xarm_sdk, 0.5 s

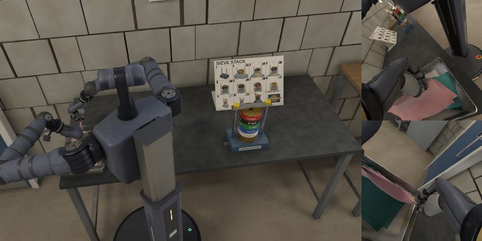R 549 35 140, 2 3 -100, 57 82 3, 0, tips 16 30 124, 24 44 123, 6 45 124, -10 43 56, -22 42 51. L 374 130 140, -1 -2 -100, 57 82 -3, 0, tips 17 -29 123, 20 -44 123, 6 -42 123, -10 -43 56, -22 -42 51. Base. Camera -785 446 1324, 55 -47 -69, -67 -74 -3
right.set_servo_cartesian([548.5, 35.2, 140.1, 178.3, -0.1, 145.4])
right.set_gripper_position(0)
right.move_thumb(16.3, 29.5, 123.7)
right.move_index(23.7, 43.7, 123.4)
right.move_middle(6.0, 45.0, 124.2)
right.move_ring(-10.2, 43.4, 55.7)
right.move_little(-21.9, 41.9, 50.8)
left.set_servo_cartesian([373.6, 130.4, 139.5, -178.5, 0.0, 145.2])
left.set_gripper_position(0)
left.move_thumb(16.8, -29.3, 123.2)
left.move_index(20.3, -43.6, 122.9)
left.move_middle(6.2, -41.7, 122.6)
left.move_ring(-10.4, -43.4, 55.6)
left.move_little(-21.9, -41.9, 51.1)
base.move(0.0, 0.0, 0.0)

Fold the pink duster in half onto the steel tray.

right.set_servo_cartesian([528.4, 6.8, 111.7, 178.4, -0.2, 145.5])
right.move_thumb(17.0, 49.9, 117.4)
right.move_index(19.9, 36.3, 119.9)
right.move_middle(5.1, 36.5, 118.6)
right.move_ring(-10.4, 43.7, 55.6)
right.move_little(-21.5, 41.9, 50.8)
left.set_servo_cartesian([353.2, 101.4, 111.6, -178.5, 0.1, 145.2])
left.move_thumb(17.6, -47.6, 117.2)
left.move_index(19.6, -36.7, 119.4)
left.move_middle(4.3, -36.0, 119.0)
left.move_ring(-10.6, -43.7, 55.3)
left.move_little(-21.5, -41.8, 51.2)
